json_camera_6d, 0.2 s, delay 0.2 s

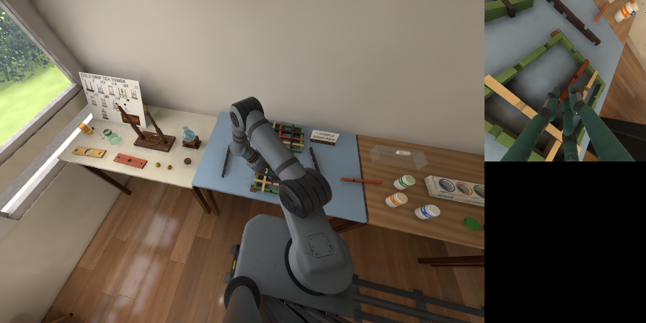R 187 81 941, 67 50 55, 71 -20 -68, 22. Base. Camera 876, 0 -51 -86
{"arm": {"position": [0.187, 0.081, 0.941], "rotation": [0.228, -0.842, 0.489, 0.710, -0.199, -0.675], "gripper": 0.022}, "base": [0.000, 0.000, 0.000]}

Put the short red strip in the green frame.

{"arm": {"position": [0.196, 0.062, 0.924], "rotation": [0.203, -0.846, 0.492, 0.718, -0.214, -0.663], "gripper": 0.022}, "base": [0.000, 0.000, 0.000]}
